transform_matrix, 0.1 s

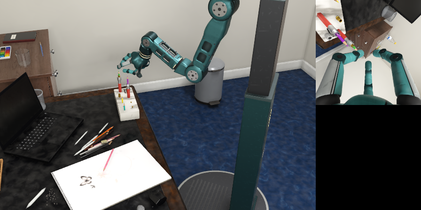R 582 -40 232, 86 -3 -52, 52 10 85, 27, tips 0 -22 152, 19 11 152, -19 11 152. Base. Camera -240 1485 1145, 32 -77 -56, -93 -37 -1
matrix: -0.032 0.517 0.855 0.582 0.994 0.104 -0.026 -0.040 -0.102 0.850 -0.518 0.232; gripper: 0.027; thumb: 0.000 -0.022 0.152; index: 0.019 0.011 0.152; middle: -0.019 0.011 0.152
base: 0.000 0.000 0.000

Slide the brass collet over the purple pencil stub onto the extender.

matrix: 0.212 0.429 0.878 0.586 0.943 -0.325 -0.069 -0.039 0.256 0.843 -0.474 0.233
